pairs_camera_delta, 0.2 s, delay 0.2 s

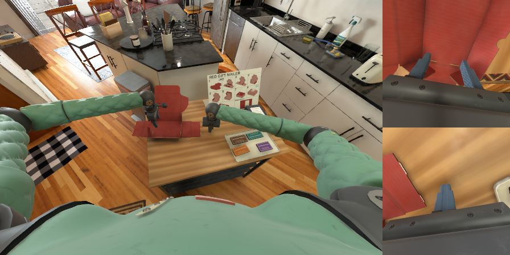R 133 21 906, 4 58 81, 99 6 -9, 0. L -235 -41 875, 5 58 82, -2 82 -58, 65. Base. Head -3 54. Camera 777, 0 -58 -82

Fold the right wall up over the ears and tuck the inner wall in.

R: position x=+0 y=+0 z=+0 grip=+1 | L: position x=-45 y=-9 z=-11 rotation rx=+0.1 ry=+0.2 rz=+0.2 grip=+40 | base forward=+0 left=+0 turn_left=+0.0 | head pan=+0.1 tilt=-0.2
